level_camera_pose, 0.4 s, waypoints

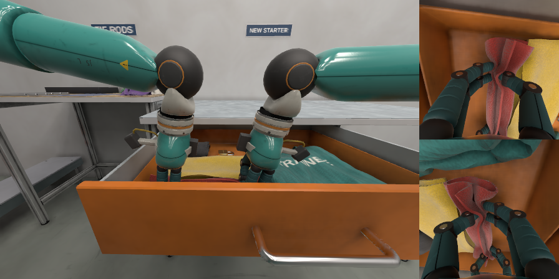R 77 213 248, -18 98 9, -2 8 -100, 3, tips 0 -23 144, 12 -2 144, -12 -2 145. L -83 211 248, -16 98 10, 0 -10 100, 2, tips 0 19 144, 12 0 145, -12 1 145. Base. Head 0 20. Camera 251, 0 34 94, 100 0 0
R519553312482598509498508400003t500500500i500500500m500500500 L479553312484598510500490600002t500500500i500500500m500500500 B500500500 E500500

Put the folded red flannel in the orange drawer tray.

R519554310482598505499505400000t500524490i500485491m500483489 L479554310484599505500495600000t500475488i500517489m500516491
